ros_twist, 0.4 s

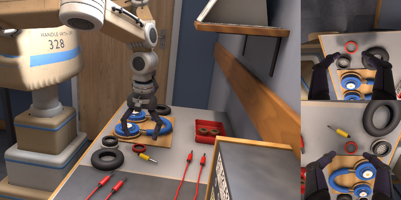R 432 -163 52, 0 0 -100, -100 0 0, 70, tips 0 -48 146, 0 39 147. L 371 229 53, 0 0 -100, 100 0 0, 55, tips 0 36 146, 0 -35 146. Base. Camera 554 -838 419, -13 93 -34, 98 16 6

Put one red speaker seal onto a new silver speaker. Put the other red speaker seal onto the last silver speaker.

right_twist: {linear: {x: 0.000, y: 0.000, z: 0.000}, angular: {x: 0.00, y: 0.00, z: 0.00}}
right_gripper: {position: 0.058}
right_thumb: {thumb_x: 0.000, thumb_y: 0.005, thumb_z: -0.002}
right_index: {index_x: 0.000, index_y: -0.018, index_z: 0.000}
left_twist: {linear: {x: 0.000, y: 0.000, z: 0.000}, angular: {x: 0.00, y: 0.00, z: 0.00}}
left_gripper: {position: 0.055}
left_thumb: {thumb_x: 0.000, thumb_y: 0.000, thumb_z: 0.000}
left_index: {index_x: 0.000, index_y: 0.000, index_z: 0.000}
cmd_vel: {linear: {x: 0.000, y: 0.000}, angular: {z: 0.000}}
